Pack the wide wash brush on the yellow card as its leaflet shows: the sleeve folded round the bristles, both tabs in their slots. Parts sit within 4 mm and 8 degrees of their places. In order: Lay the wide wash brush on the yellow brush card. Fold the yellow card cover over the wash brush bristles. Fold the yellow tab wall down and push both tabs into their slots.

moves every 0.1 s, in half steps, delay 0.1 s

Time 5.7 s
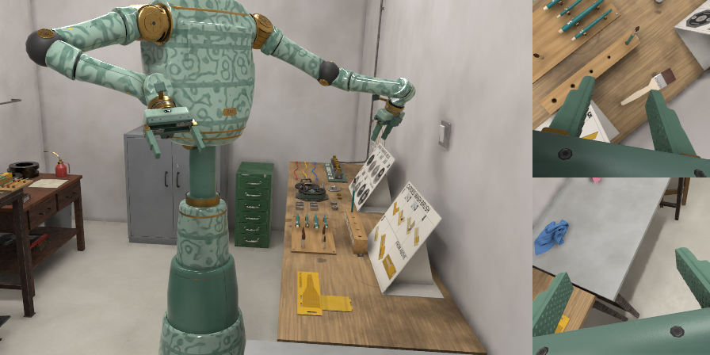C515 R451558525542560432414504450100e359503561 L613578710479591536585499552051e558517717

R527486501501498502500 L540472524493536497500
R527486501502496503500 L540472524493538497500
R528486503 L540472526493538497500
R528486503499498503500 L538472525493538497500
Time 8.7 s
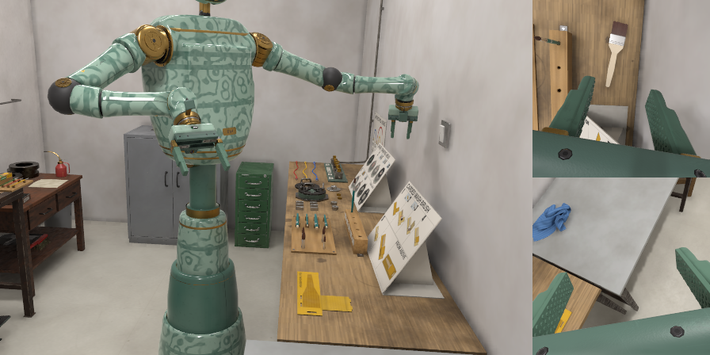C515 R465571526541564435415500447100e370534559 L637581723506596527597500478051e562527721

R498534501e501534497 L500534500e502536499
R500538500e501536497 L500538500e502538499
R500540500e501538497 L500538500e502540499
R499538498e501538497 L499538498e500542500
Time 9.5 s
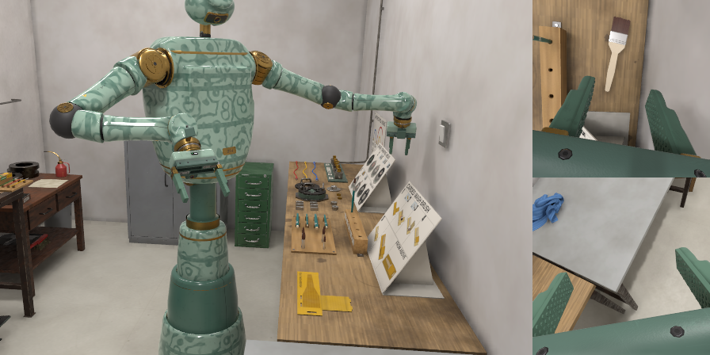C515 R465588526541564435415500447100e370550558 L637598723506596527597500478051e562544721

R500536500e501536497 L498536501e502538499
R500532500e501534497 L500532500e501536502
R500534500e501534497 L500534500e501538502
R498538501e501536497 L500538500e502540499
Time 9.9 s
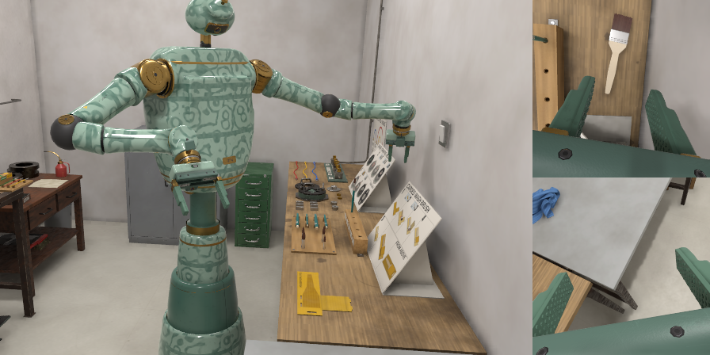C515 R465596526541564435415500447100e370558558 L637606723506596527597500478051e562552722

R498540501e501538497 L500540500e502542499
R500540500e502538496 L498540501e501542502
R500534500e502536496 L498534501e501540502
R500534500e501534497 L500534500e501538502
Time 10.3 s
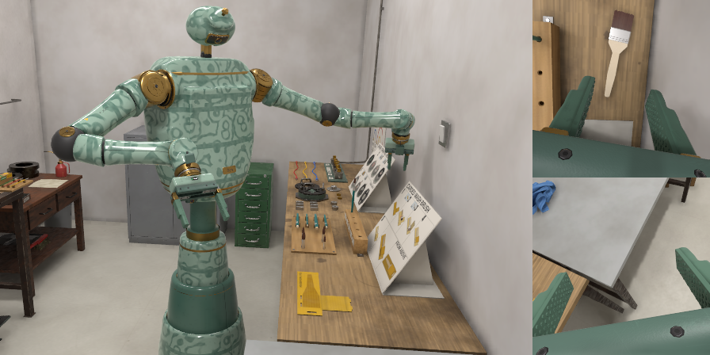C515 R465604526541564435415500447100e370565557 L637614723506596527597500478051e562561722

R498538501e501536497 L498538501e503540501
R498536501e502534496 L498536501e501540502
R500534500e501534494 L499534498e501538502
R500534500e502534496 L500534500e503538501
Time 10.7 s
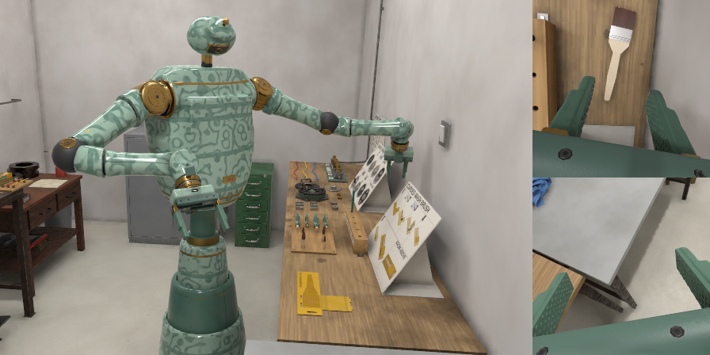C515 R465612526541564435415500447100e370573557 L637622723506596527597500478051e562570722

R498536501e501534497 L498536501e503540501
R498536501e499532496 L498536501498500501500e501538502
R500534500e501534494 L500534500e502538503
R500540500e501538494 L500538500e502544503
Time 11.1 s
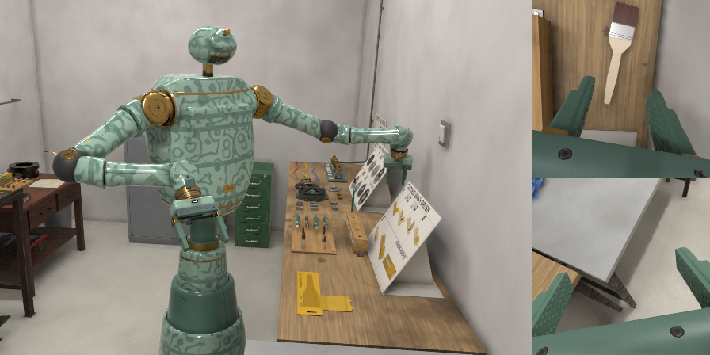C515 R465620526541564435415500447100e371580556 L637630723506596526597500478051e563578723

R500544500e502540496 L500544500e502548503
R500540500e501538494 L498542501e501546504
R498538501e501536494 L498538501e501544504
R498540501e501536494 L498538501e502544503
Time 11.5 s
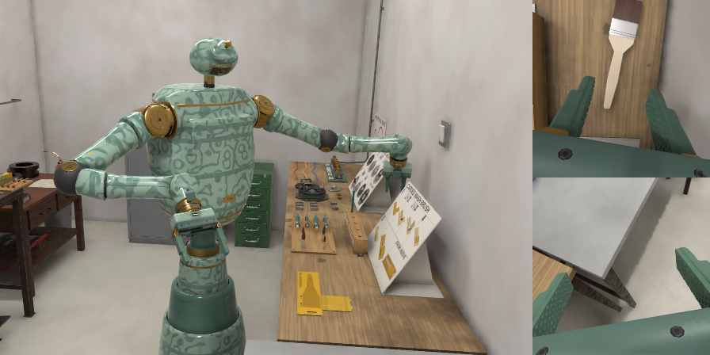C515 R465629526541564435415500447100e371588555 L637639723506596526597500478051e563588724

R500540500e501536494 L500538500e502544503
R500540500e501536494 L500540500e502546503
R500538500e501536494 L500540500e501546504
R498532501e500532493 L498534501e502544506
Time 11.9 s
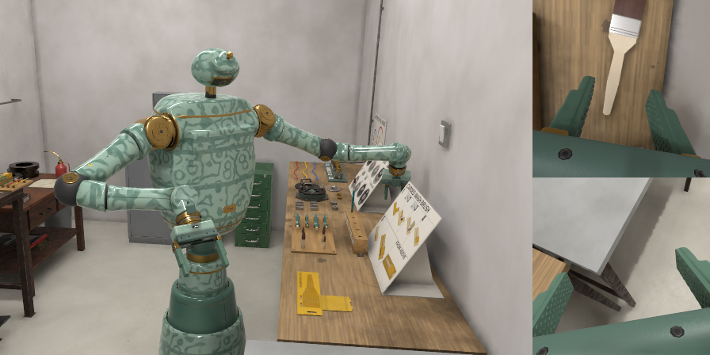C515 R465637526541564435415500447100e371596554 L637647723506596526597500478051e563598725

R497524499e502528492 L499524503e503540508
R499518498e501520494 L498518501e502528506
R500512500e502512496 L500512500e501514502
hold
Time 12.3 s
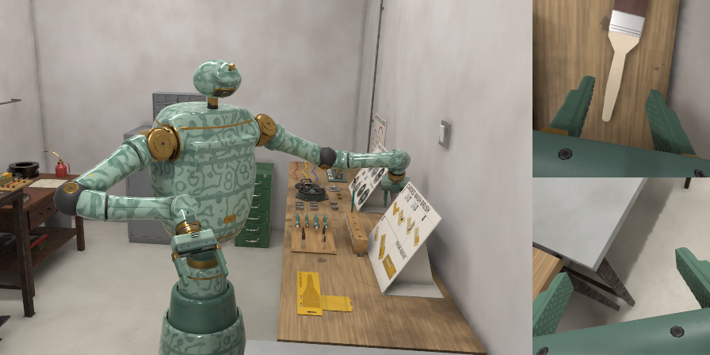C515 R465642526541564435415500447100e371600553 L637652723506596526597500478051e563604726

hold
hold
hold
hold
L497524499
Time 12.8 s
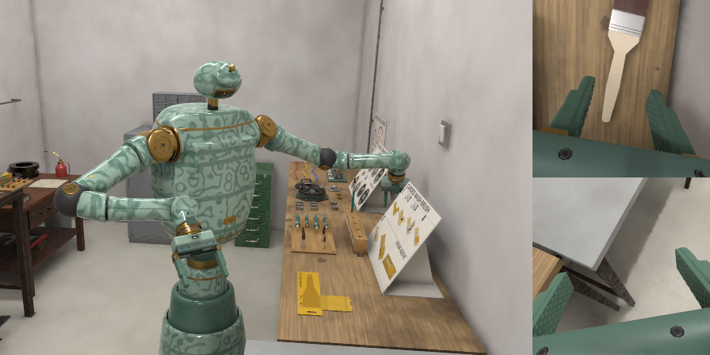C515 R465643526541564435415500447100e371600553 L637653723506596526597500478051e563604726

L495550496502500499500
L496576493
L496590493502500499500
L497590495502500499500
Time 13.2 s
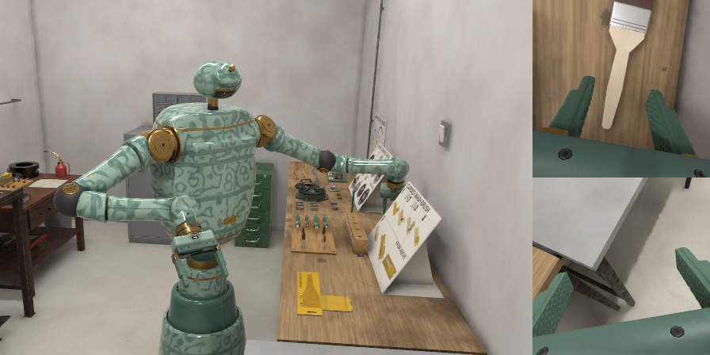C515 R465643526541564435415500447100e371600553 L636665723506596527598500478051e562609723

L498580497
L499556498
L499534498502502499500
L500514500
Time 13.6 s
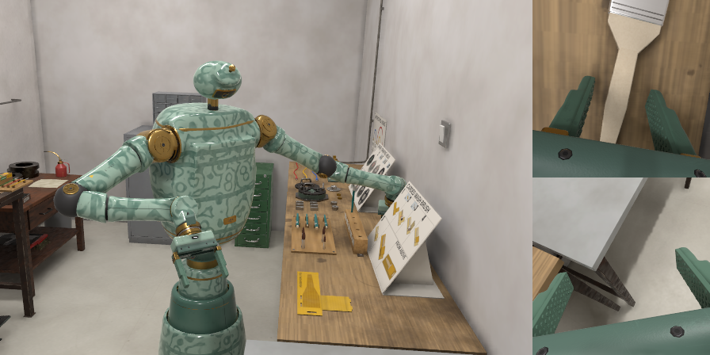C515 R465643526541564435415500447100e371600553 L636680722506596528598500478051e563611717

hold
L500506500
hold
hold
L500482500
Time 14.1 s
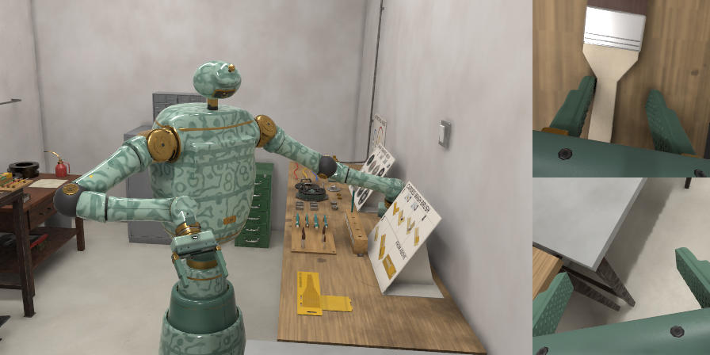C515 R465643526541564435415500447100e371600553 L636680722506596528597500477051e563611717

L500454500
L499424503499498498500
L498408501
L498418501
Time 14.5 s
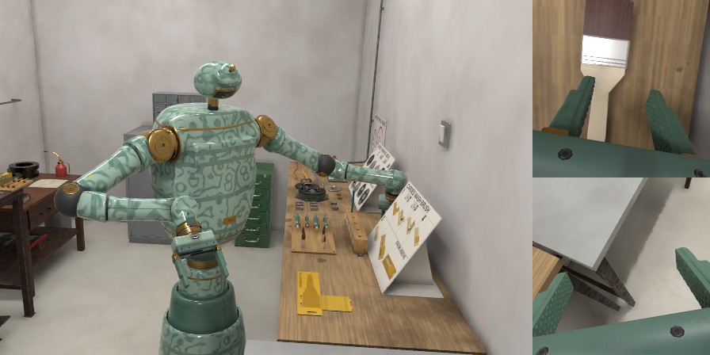C515 R465643526541564435415500447100e371600553 L636667722507596528597499478051e562610724

L501440502
L501468502
hold
hold
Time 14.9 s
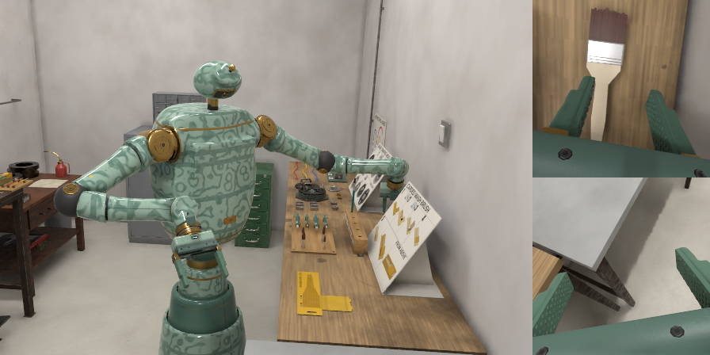C515 R465643526541564435415500447100e371600553 L636659722507596528597500478051e562607725

hold
L491516487494498502500
L483534471489494502500
L474554457483490504500
L471566450479488505500
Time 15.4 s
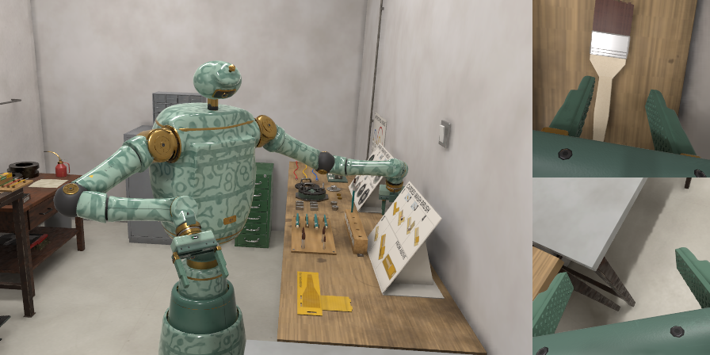C515 R465643526541564435415500447100e371600553 L633663718505597523598500481051e561611725

L476570458482490502500
L485564474488494501500
L492546488
L497528495
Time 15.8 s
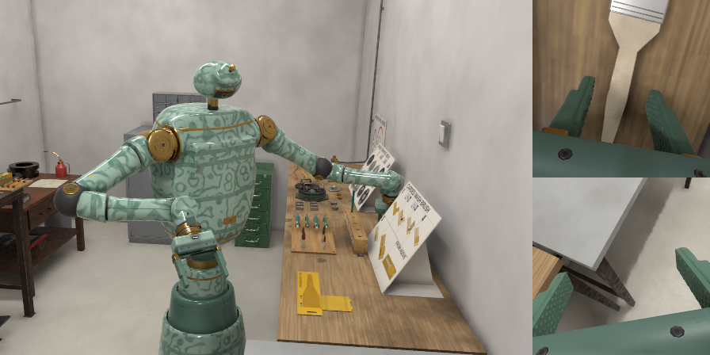C515 R465643526541564435415500447100e371600553 L629678710502599512599500487051e559616722

L500514500
L500504500
hold
hold
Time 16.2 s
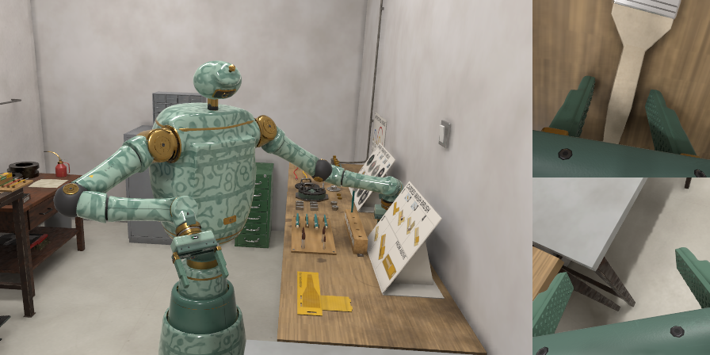C515 R465643526541564435415500447100e371600553 L629680710502599512599500487051e559616721

L498474501
L498448501
L500424500
L501414502
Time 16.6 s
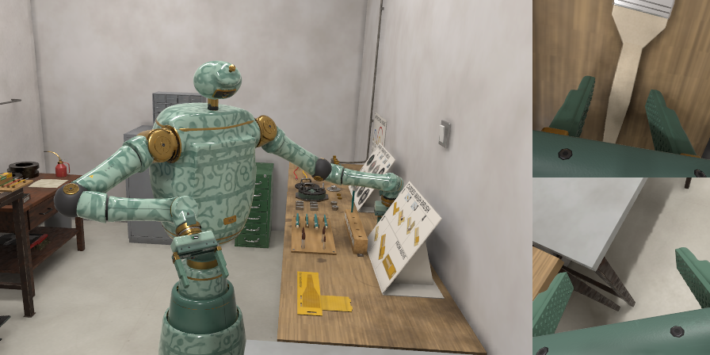C515 R465643526541564435415500447100e371600553 L629673710502599512599499487051e559614725

L500422500
L498444501
L499470503
hold
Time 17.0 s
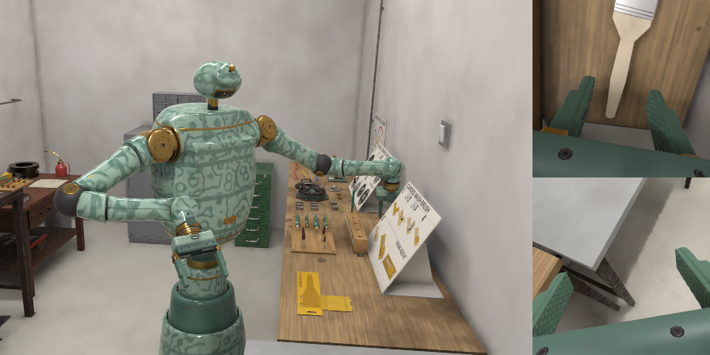C515 R465643526541564435415500447100e371600553 L629659710502599512599499486051e560611727

L500498500
hold
hold
hold
L500518500
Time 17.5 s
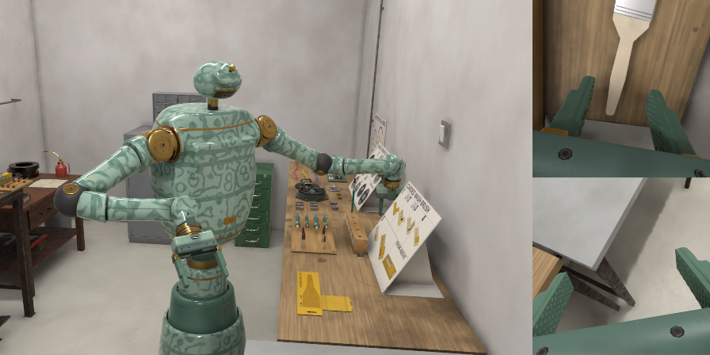C515 R465643526541564435415500447100e371600553 L629658710502599512599500487051e560610727

L500540500
L500560500
L498572501
L498570501
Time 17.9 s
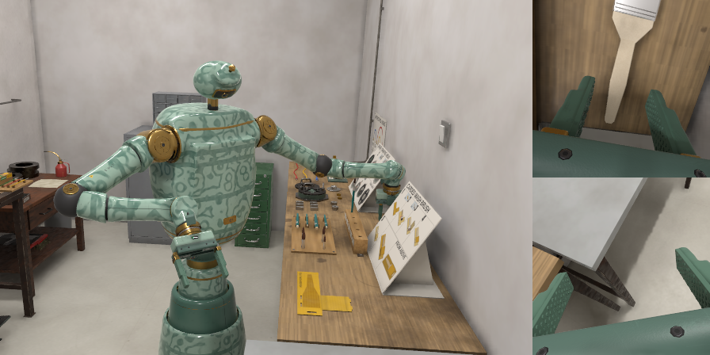C515 R465643526541564435415500447100e371600553 L629668710502599512599500487051e559614724

L499558503
L500542500
L500526500
L500512500
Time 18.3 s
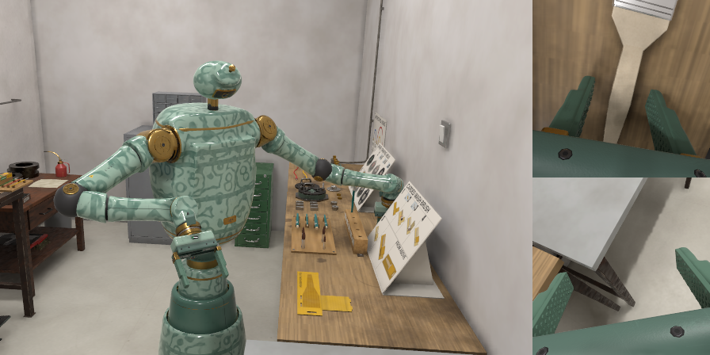C515 R465643526541564435415500447100e371600553 L629680710502599512599500487051e559616721

hold
hold
L500474500
L500448500
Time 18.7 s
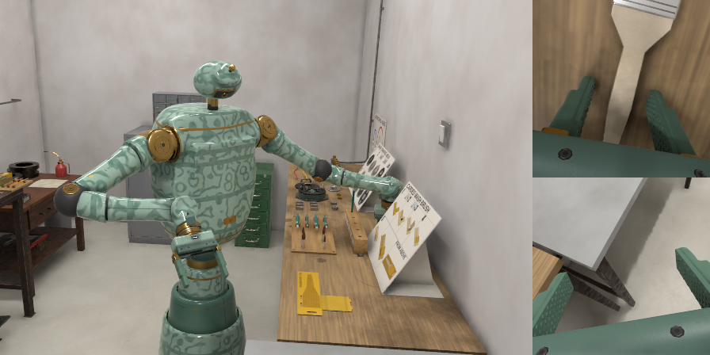C515 R465643526541564435415500447100e371600553 L629680710502599512599500487051e559616722

L500424500
L498412501
L498422501
L498444501
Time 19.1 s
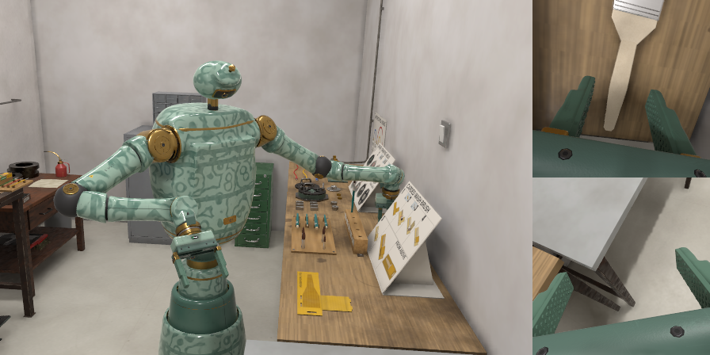C515 R465643526541564435415500447100e371600553 L629664710503599512599499487051e559612727

L500470500
hold
hold
hold
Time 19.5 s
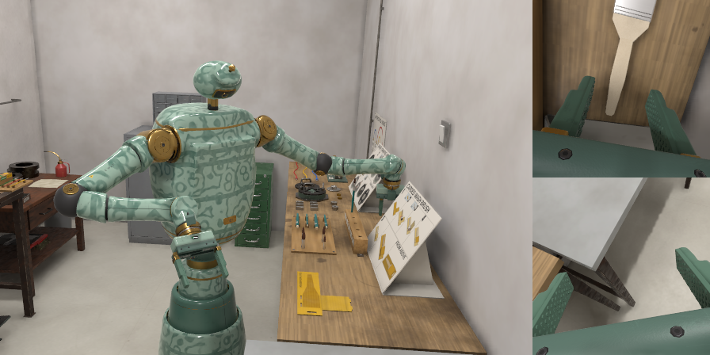C515 R465643526541564435415500447100e371600553 L629659710502599512599500487051e560611727

L498516501
L500538500
L500560500
L500572500
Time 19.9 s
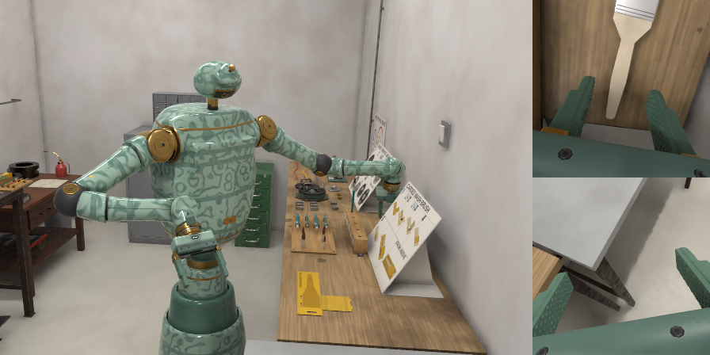C515 R465643526541564435415500447100e371600553 L629664710502599512599500487051e559613725

L498572501
L499558503
L500542500
L500526500
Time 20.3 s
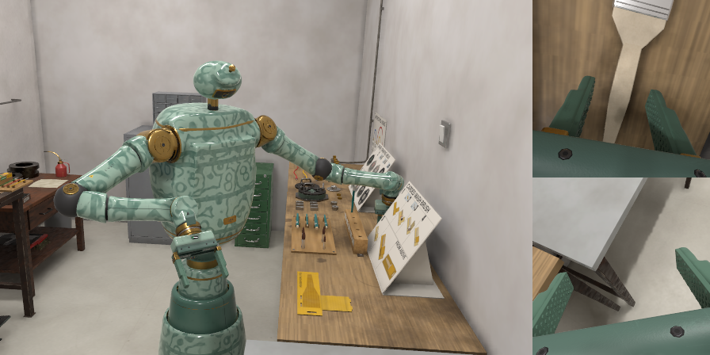C515 R465643526541564435415500447100e371600553 L629678710501599512599500487051e559616722

L500512500
hold
hold
L500474500
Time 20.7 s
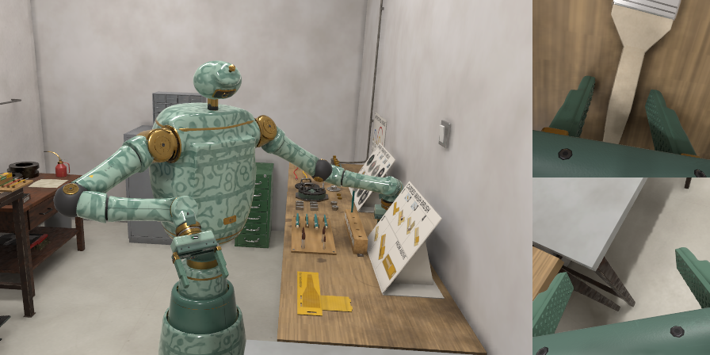C515 R465643526541564435415500447100e371600553 L629681710502599512599500487051e559616721

L500448500
L498424501
L498412501
L500422500
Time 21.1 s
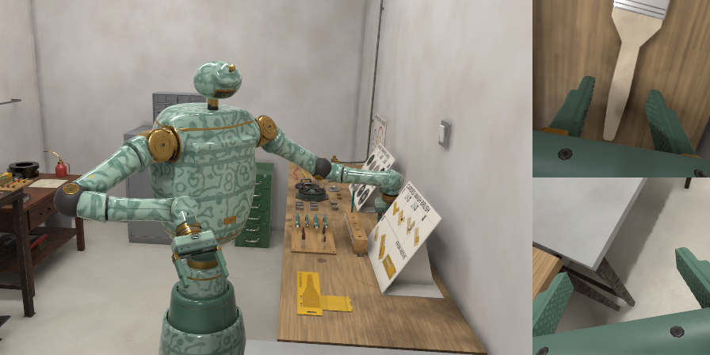C515 R465643526541564435415500447100e371600553 L629669710502599512599499487051e559613726

L500444500
L498470501
hold
L500498500
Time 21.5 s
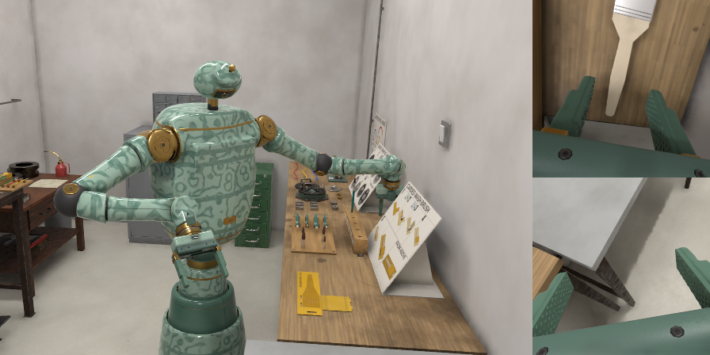C515 R465643526541564435415500447100e371600553 L629658710502599512599499487051e560611727

hold
hold
L500520500
L500542500
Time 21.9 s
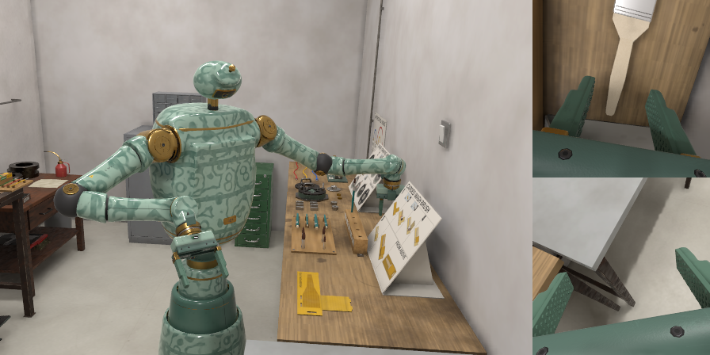C515 R465643526541564435415500447100e371600553 L629659710502599512599500487051e560611727

L501566497
L502578499
L500574500
L500558500
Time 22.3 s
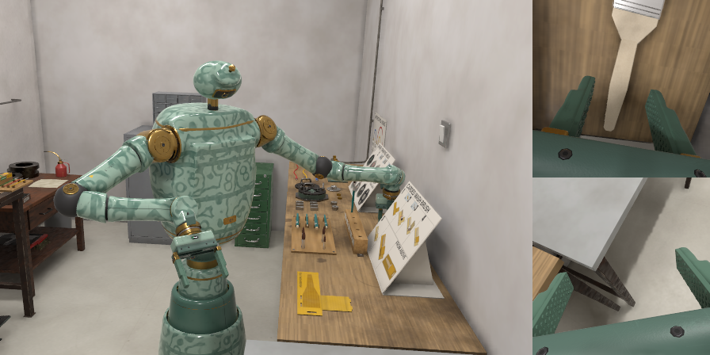C515 R465643526541564435415500447100e371600553 L629673710501599512599500487051e559615722

L500538500
L499522498
L500510500
hold
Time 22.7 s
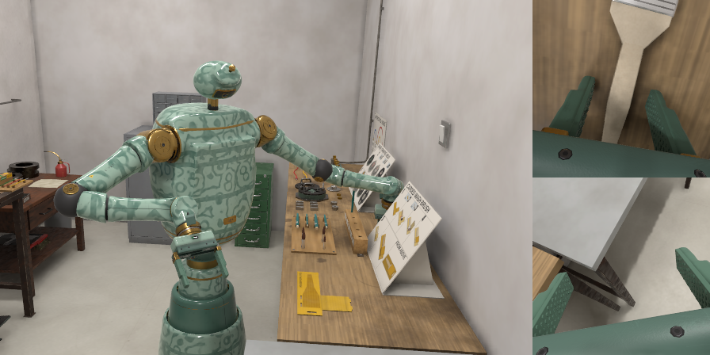C515 R465643526541564435415500447100e371600553 L629681710502599512599500487050e559616720

hold
hold
L498502501500500500460
L500498500500500500460
L500498500500500500460
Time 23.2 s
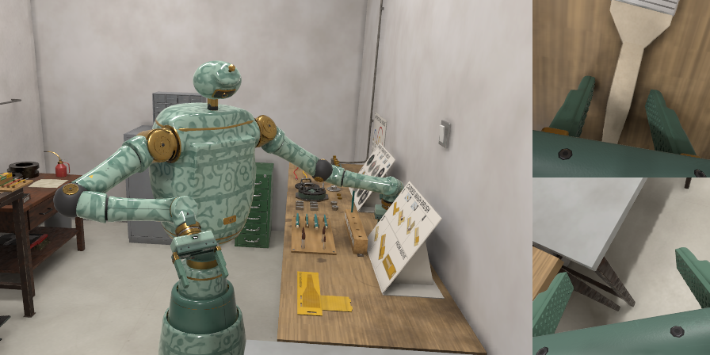C515 R465643526541564435415500447100e371600553 L629681709501599512599500487036e559616720

L501498502502500499488
hold
L498498501
hold
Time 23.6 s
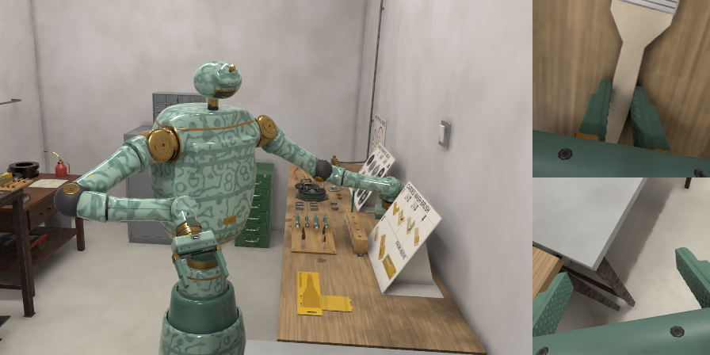C515 R465643526541564435415500447100e371600553 L629680710502599513599500487021e559616721

hold
L501478512
L501452523
L500424529498498501500
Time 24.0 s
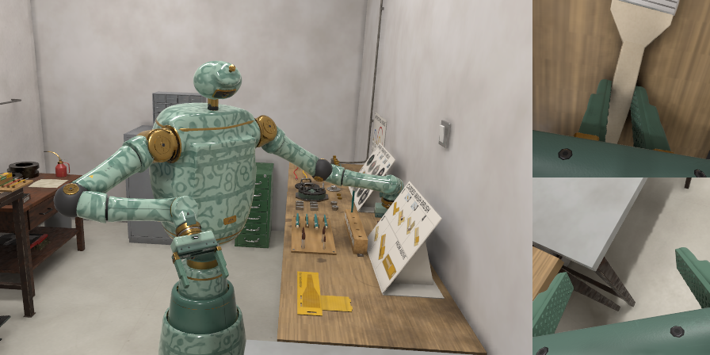C515 R465643526541564435415500447100e371600553 L630676712502599513599499487021e559615724

L497406528
L496394519
L494390509
L493388500
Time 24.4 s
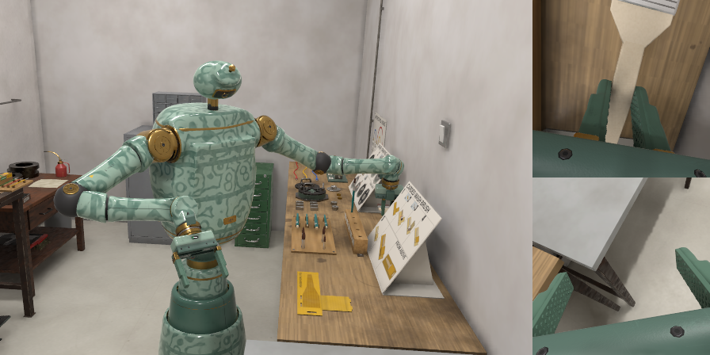C515 R465643526541564435415500447100e371600553 L629654716502599512599499487021e559608731

L491386494
R503500498501500502500 L491386490
R507502493504500502500 L489388483e515420526
R509504492507500503500 L488388479e512410525
